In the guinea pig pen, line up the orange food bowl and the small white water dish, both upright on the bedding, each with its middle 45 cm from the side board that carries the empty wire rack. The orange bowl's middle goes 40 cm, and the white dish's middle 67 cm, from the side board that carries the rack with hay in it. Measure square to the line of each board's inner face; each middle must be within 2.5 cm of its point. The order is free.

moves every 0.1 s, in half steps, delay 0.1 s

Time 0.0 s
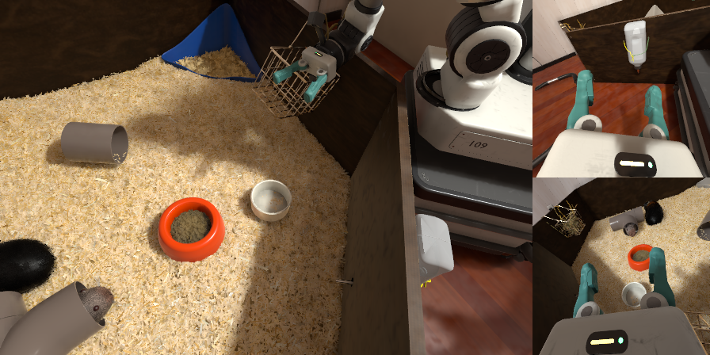C554 R516597369430523432432510573072e562510383 L649595277401514498504544590072e749559332

hold
R493496490501500498500
R480492476503500497500
R463490455510498493500
R448492435517496486500
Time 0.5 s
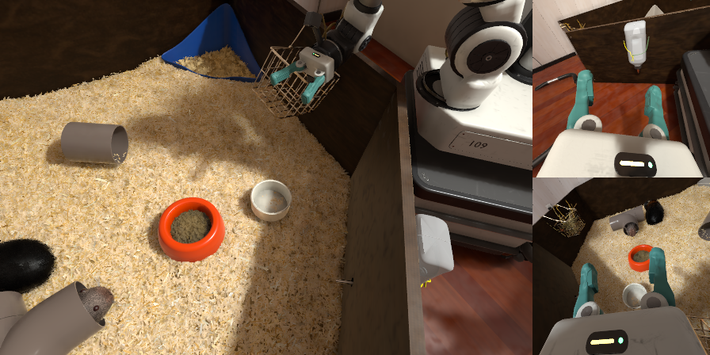C554 R514597366430525433432510573072e563509381 L649595277401514498504544590072e749560332

R437500421524496480500
R431508414528496477481
R431524414530496478500
R434538418530496478500 L500498500
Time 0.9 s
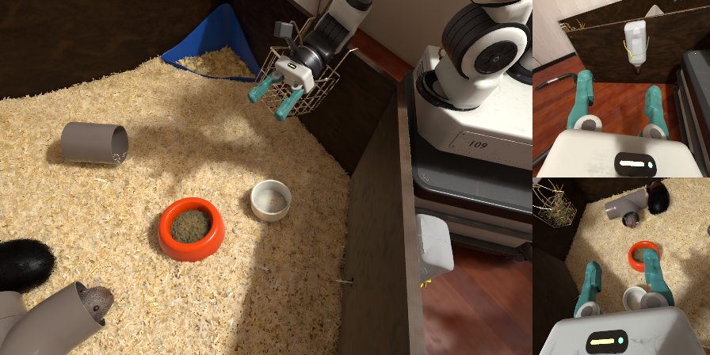C554 R501597351437543435431507572053e568506373 L649595277401514498504544590072e749559332

R440556425530496478500
R443568431530496478500
R449582438528494477500
R455592445528494477500e435552464
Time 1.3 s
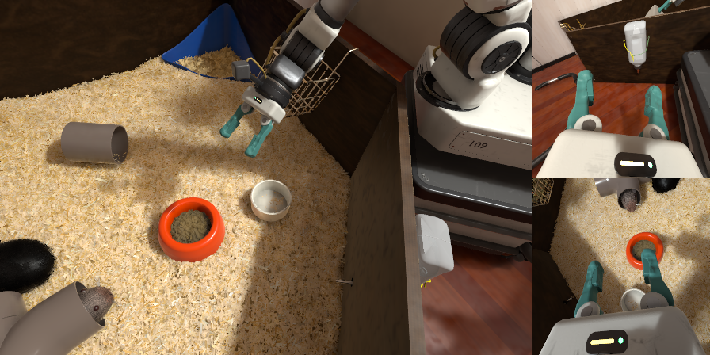C554 R490609337447563443429504571053e561509365 L649595277401514498504544590072e749559332

R462598452530496478500e434560466
R466602458530496478500
R471606463530496478500
R474610471530496478500
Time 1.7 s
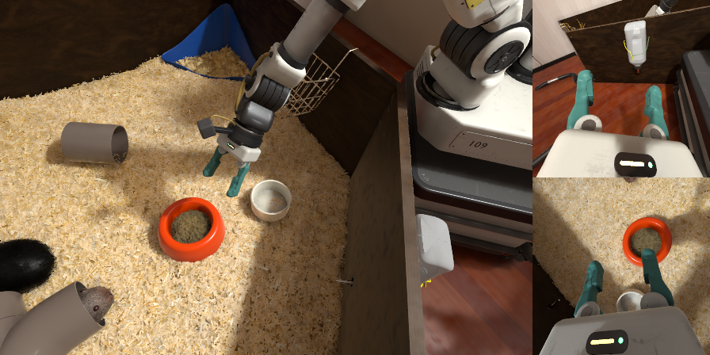C554 R482628328460580455427502568053e549520358 L649595277401514498504544590072e749559332

R478608475529496480500
R481604478527496479500
R486586483520496485500
R490566489513498491500
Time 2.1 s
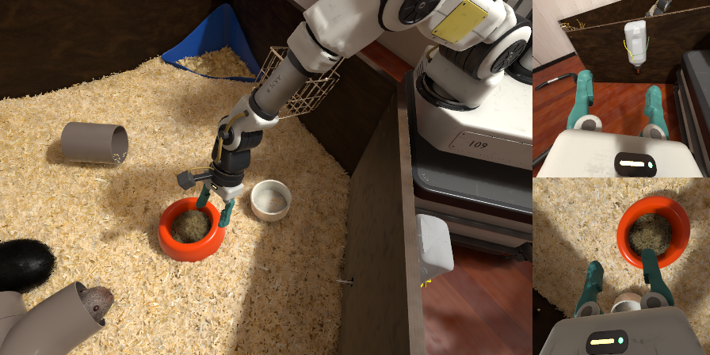C554 R478648322473591469425501566053e541537345 L649595277401514498504544590072e749559332

R495540496506500496500
R498518499
R499502502502500501500
hold
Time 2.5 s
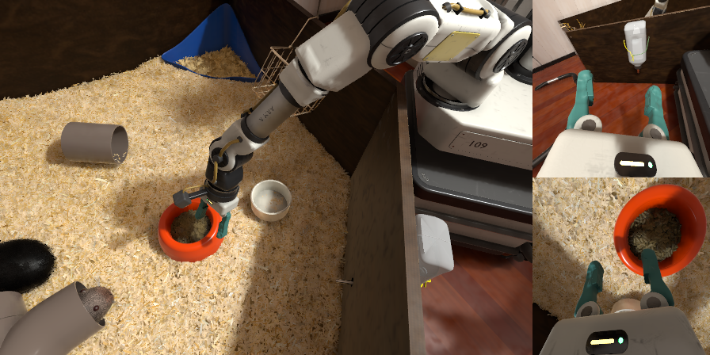C554 R477655321476593472425501566053e540547339 L649595277401514498504544590072e749559332

hold
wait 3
R499496502
hold
hold
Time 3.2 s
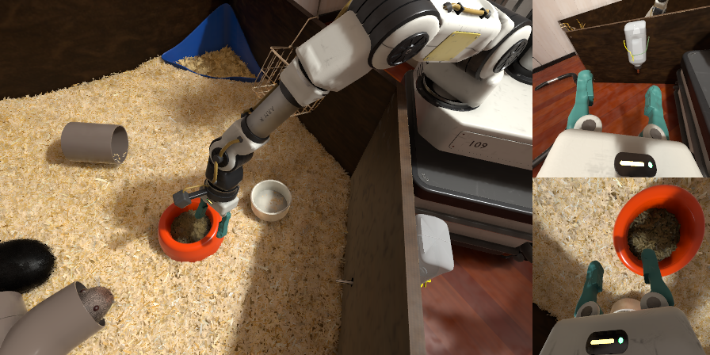C554 R477655322476593473425500566053e540547339 L649595277401514498504544590072e749559332

hold
R498518495
R494540489
R491562485
R490566484
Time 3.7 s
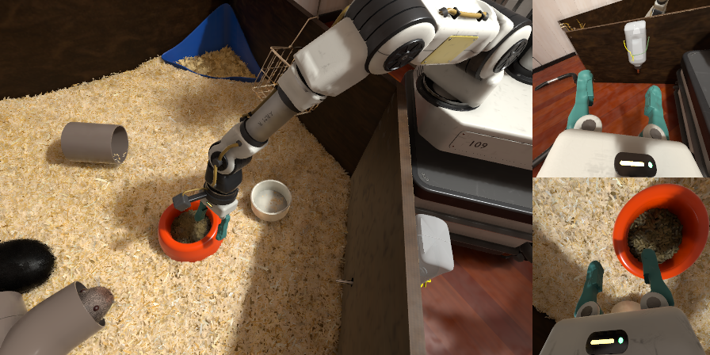C554 R476659321476593473425500566053e539550339 L649595277401514498504544590072e749559332

R491556487
R493536492499500502460
R495516496499500502460
R498506499499500502460
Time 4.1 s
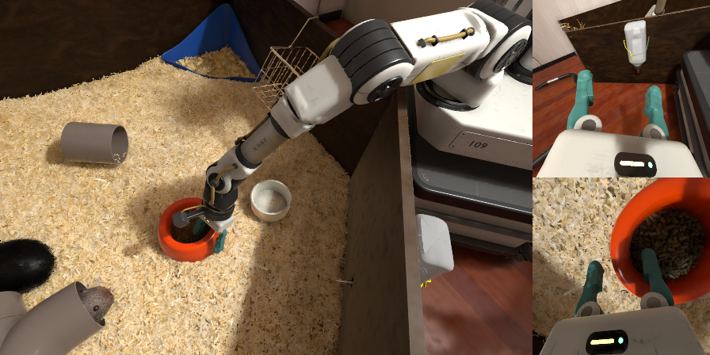C554 R475669318476593473425500566053e537561338 L649595277401514498504544590072e749559332

hold
R500498500500500500463
R500498500
hold
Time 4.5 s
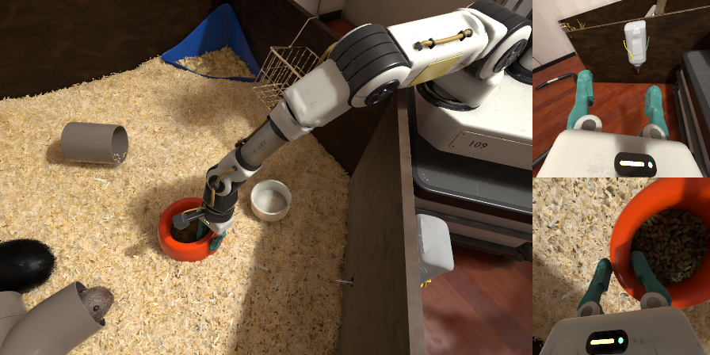C554 R474671318476593473425500566025e537562338 L649595277401514498504544590072e749559332

hold
hold
hold
hold
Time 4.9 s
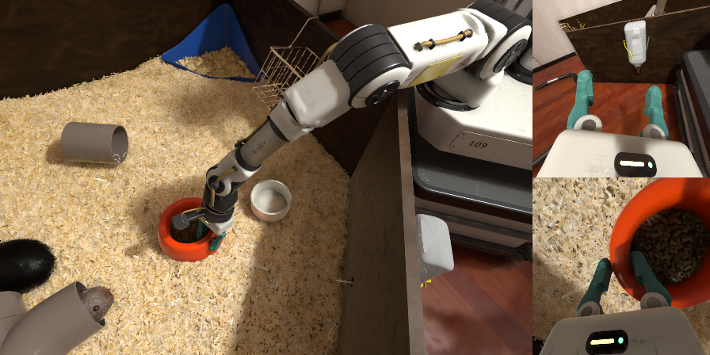C554 R474671318476593473425500566025e537563338 L649595277401514498504544590072e749559332

R500476500
R501456498
R505444494
R509452489
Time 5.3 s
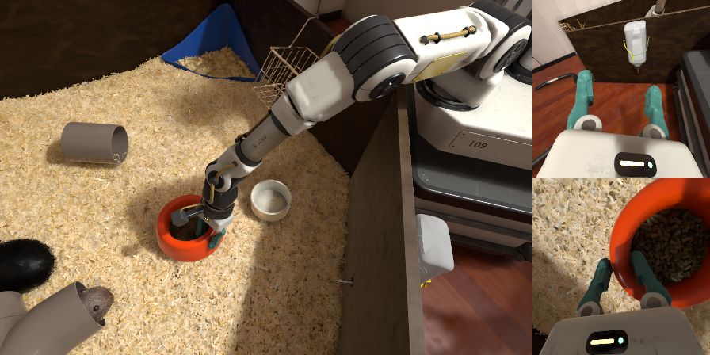C554 R474666318476593473425500566025e538559338 L649595277401514498504544590072e749559332

R506470492
R502486496
R500496500
hold
hold
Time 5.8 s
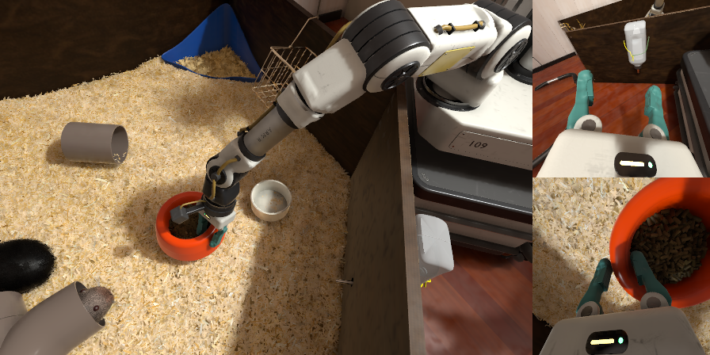C554 R476661316476593473425500566025e540554336 L649595277401514498504544590072e749559332

R513496486500498500500
R527494468499496502500
R549494445499492502500
R562494431502490501500e522478475
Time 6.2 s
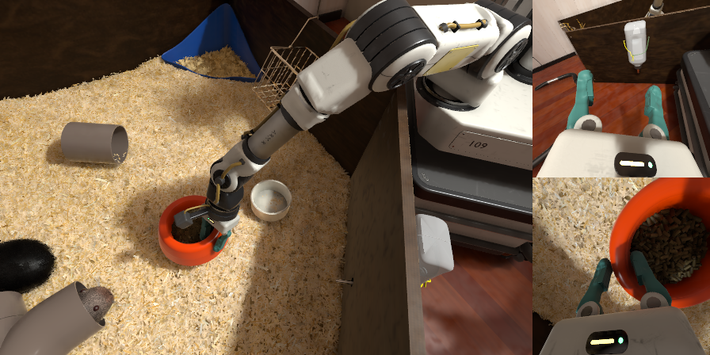C554 R479661313476593472424500564025e540553335 L649595277401514498504544590072e749559332

R572496418502486501500e527482468
R576502414500486500500
R575514415500486500500
R569526426500488500500
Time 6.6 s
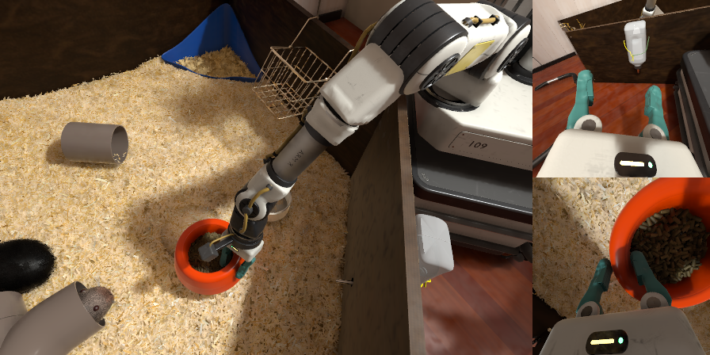C554 R492661297478593470418500558025e545549330 L649595277401514498504544590072e749560332

R550538448500490500500
R529540469
R510532487500498500500
R502520496500498500518
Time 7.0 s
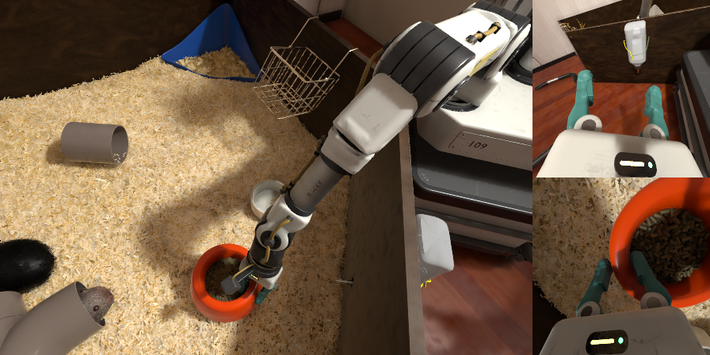C554 R501669288481593469415500553025e548554324 L649595277401514498504544590072e749559332

R498508499
hold
R500500500
hold
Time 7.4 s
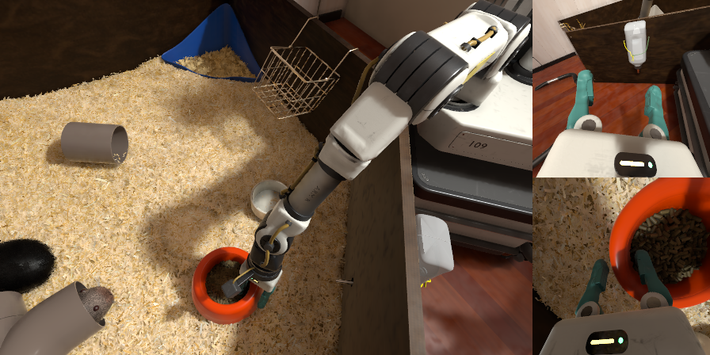C554 R501671287481593469415500552043e548556324 L649595277401514498504544590072e749559333

hold
hold
hold
hold
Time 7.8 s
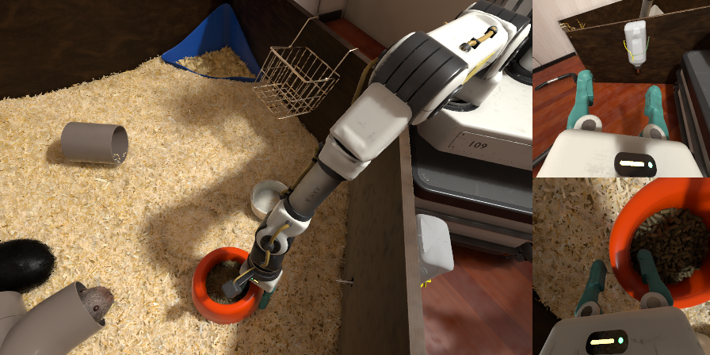C554 R501671287481593469415500552043e548557324 L649595277401514498504544590072e749559332

hold
R503478503
R507456510500502500500
R510430522499510502500
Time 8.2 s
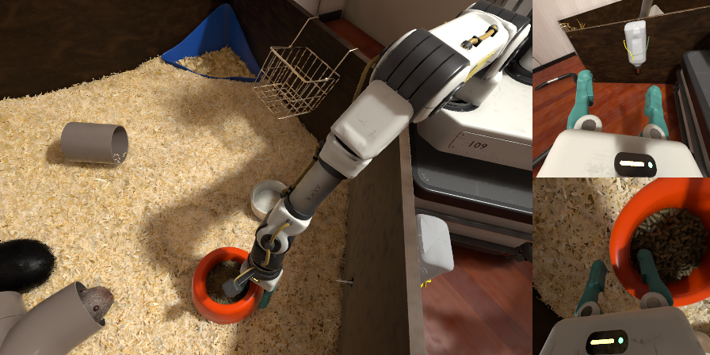C554 R501669288481593469415500552043e548556324 L649595277401514498504544590072e749560332

R515422535499520502500
R521430556502530501500
R528450574504536500493e477432582
R533472587504540500500e442454630
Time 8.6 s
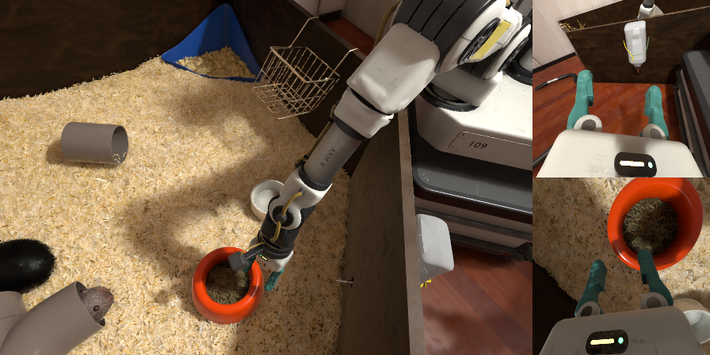C554 R504655295476593473423499564043e550541329 L649595277401514498504544590072e749560332

R534482594504540502500
R533490592501540503500
R533498594503540503500
R534504594504542502500
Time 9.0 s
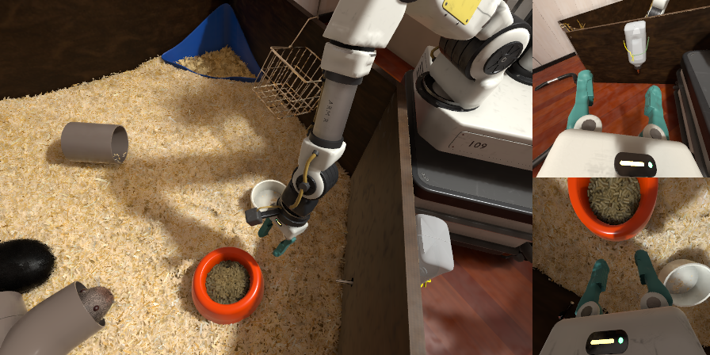C554 R511652313468593482442496582036e540534352 L649595277401514498504544590072e749560332

R535510593504542502500
R533516592502542501500
R531522586501538503500e483522554
R525524571502530501500e484524545
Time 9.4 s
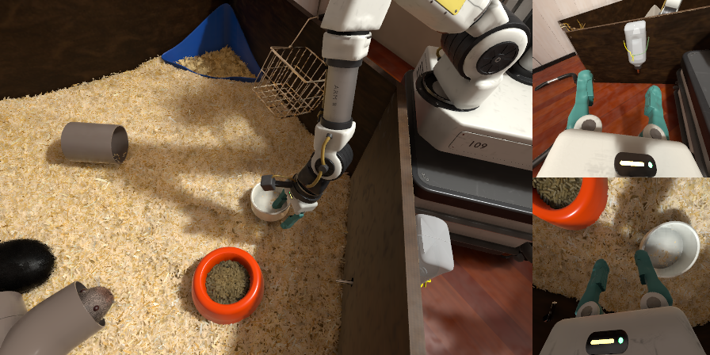C554 R517654330464593493467494594036e538534364 L649595277401514498504544590072e749560332

R518520548502518501500
R510512526
R504504511
hold
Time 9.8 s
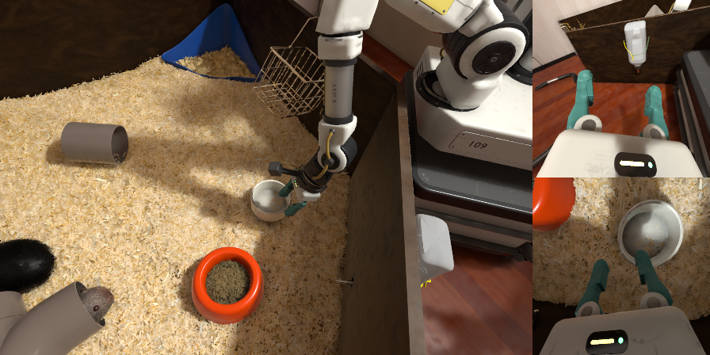C554 R520658339462593497477494597036e536538371 L649595277401514498504544590072e749560332

hold
hold
R494520499
R485542500
R478566499
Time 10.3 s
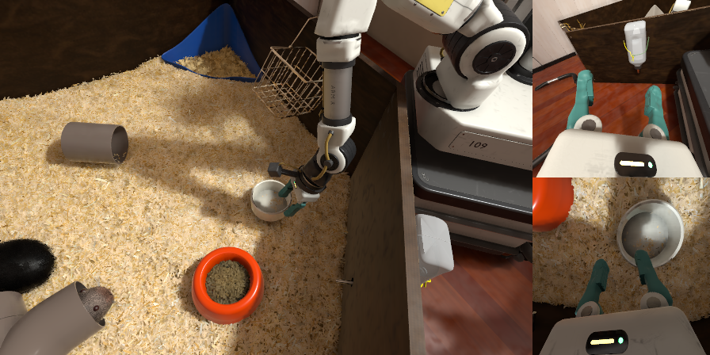C554 R520660339463593498477493597036e535539371 L649595277401514498504544590072e749559332

R477570498
R482560496500500500500
R489538500500500500464
R496518500
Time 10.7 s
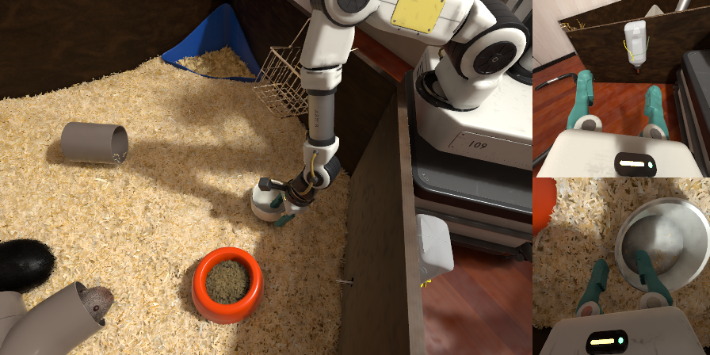C554 R516673338463593498478493597036e531551369 L649595277401514498504544590072e749559332

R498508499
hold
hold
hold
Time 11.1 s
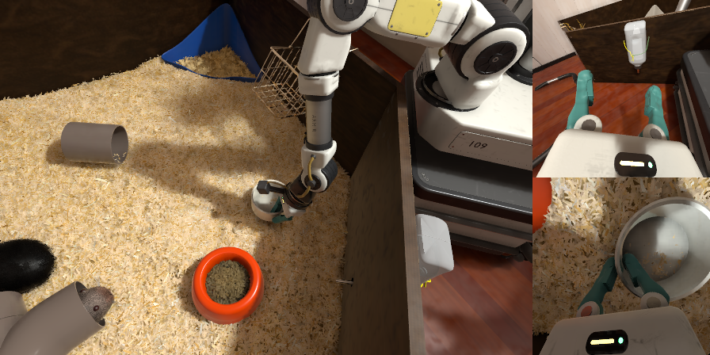C554 R515675338463593498477493597004e530554369 L649595277401514498504544590072e749559332

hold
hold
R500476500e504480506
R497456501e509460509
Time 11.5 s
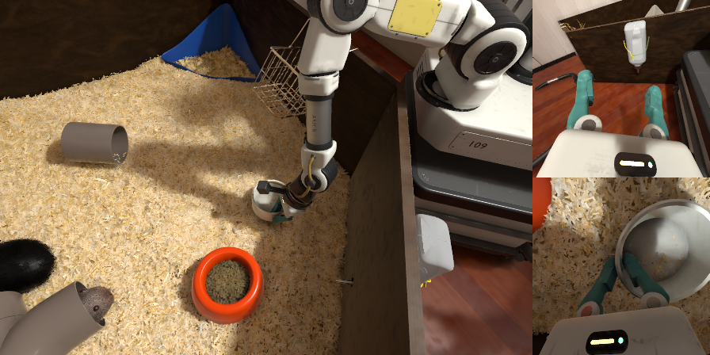C554 R515675338463593498477493597004e530554369 L649595277401514498504544590072e749559332

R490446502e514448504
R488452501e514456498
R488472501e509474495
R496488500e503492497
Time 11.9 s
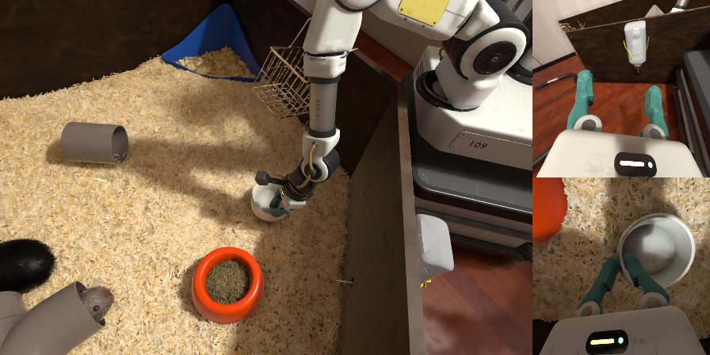C554 R514665338463593498477493597007e532546369 L649595277401514498504544590072e749560332

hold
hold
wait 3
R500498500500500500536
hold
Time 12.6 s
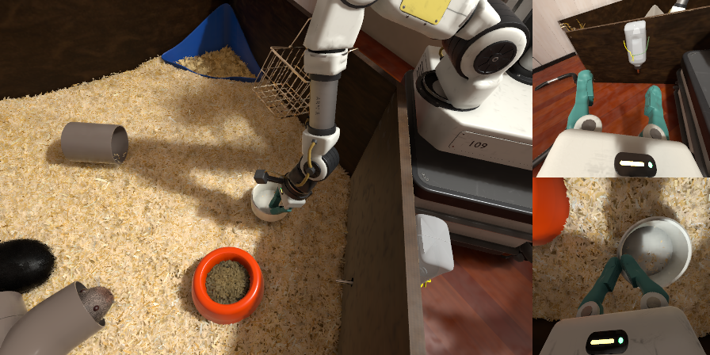C554 R513665338463593498477493597000e533544369 L649595277401514498504544590072e749559332

hold
hold
hold
hold
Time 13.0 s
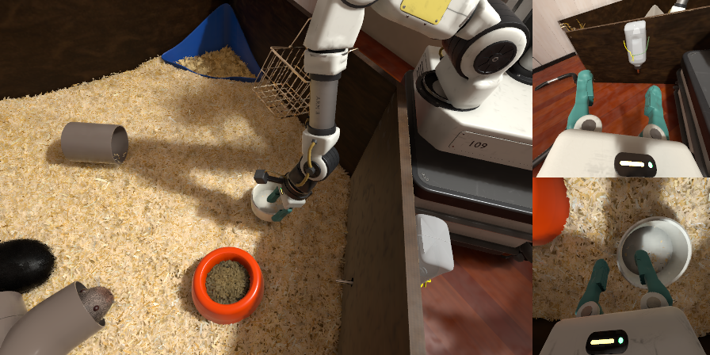C554 R513665338463593498477493597036e533544369 L649595277401514498504544590072e749559332

hold
R511502500
R525508498
R523524497
R507544499
R496546500
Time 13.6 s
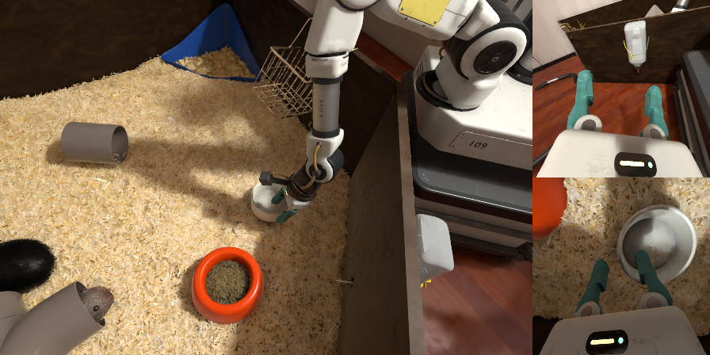C554 R516667338463593498477493597036e532546369 L649595277401514498504544590072e749559332

R494532499500500500464
R496514498
R498508499
hold
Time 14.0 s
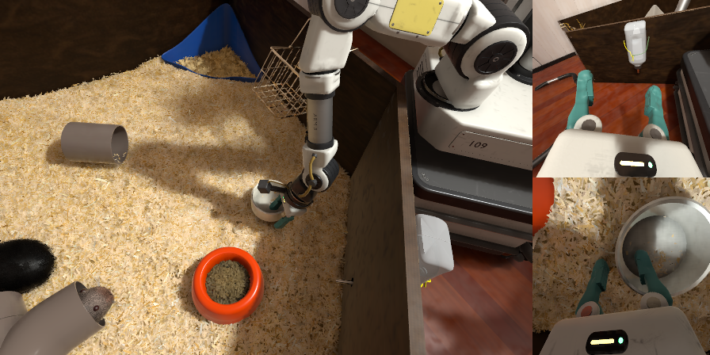C554 R516674338463593498478493597036e530553368 L649595277401514498504544590072e749559332

hold
hold
hold
hold
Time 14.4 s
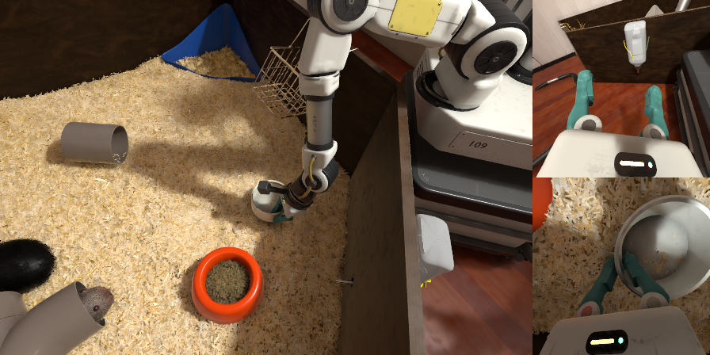C554 R516674338463593498477493597004e530554368 L649595277401514498504544590072e749559332

hold
R499476502
R497456501
R491446500e513450506
R487454501
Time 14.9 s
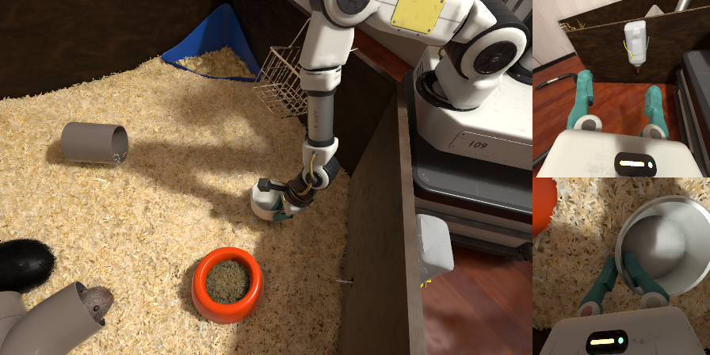C554 R515671338463593498478493597004e531550369 L649595277401514498504544590072e749559332

R488470501
hold
R500496500
hold
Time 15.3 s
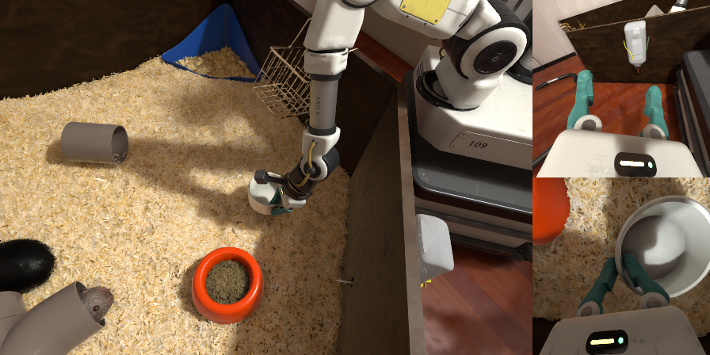C554 R513665338463593498477493597004e533544369 L649595277401514498504544590072e749559332

hold
R483496503502498501500
R463496505502496501500
R437494509504492502500
R421494510504488502500
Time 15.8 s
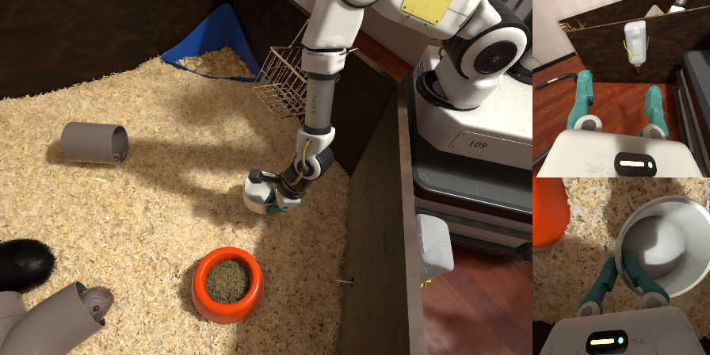C554 R509665339463593498476493597004e533544369 L649595277401514498504544590072e749559332

R407494513504486502500
R399494516504484502500
R394494516505484502500
R394494516505484504500
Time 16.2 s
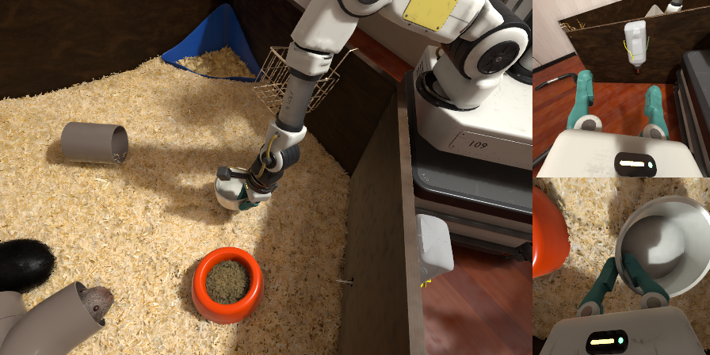C554 R491665342463593496466491594004e533544364 L649595277401514498504544590072e749559332

R394498516505484504500
R394504516505484504500
R400514512505484504500
R414526512505486504500
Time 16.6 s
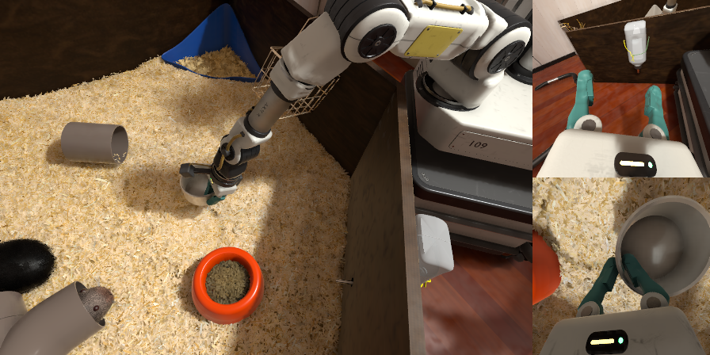C554 R471665345462592494457488589004e535551349 L649595277401514498504544590072e749559332

R441536509505490504500
R469538506
R488528503
R496518505500500500523
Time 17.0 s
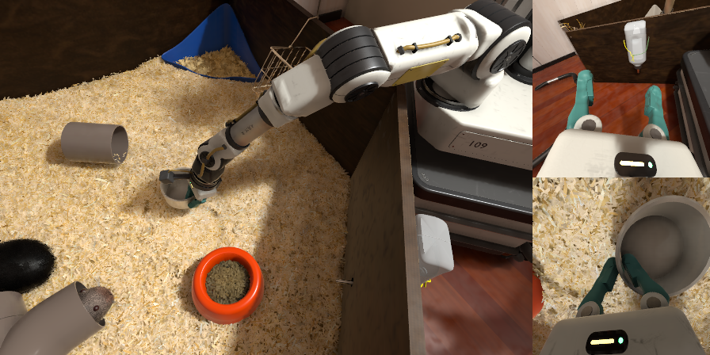C554 R460672345461592493451486586004e534566345 L649595277401514498504544590072e749559332

R500510504
R501504503
hold
hold
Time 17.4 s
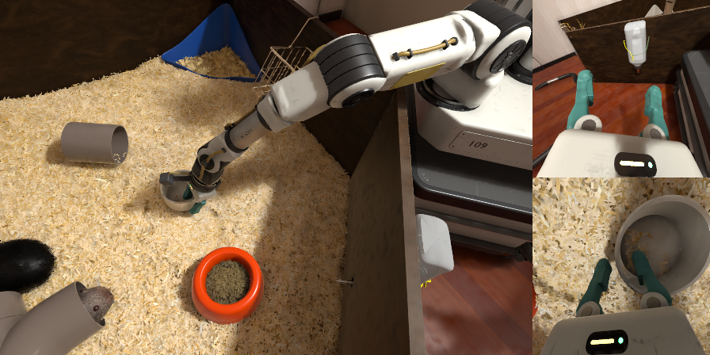C554 R460674346462592493451486586029e534570345 L649595277401514498504544590072e749559332

hold
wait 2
R505480502
R510460502500500500540
R516430503500500500540
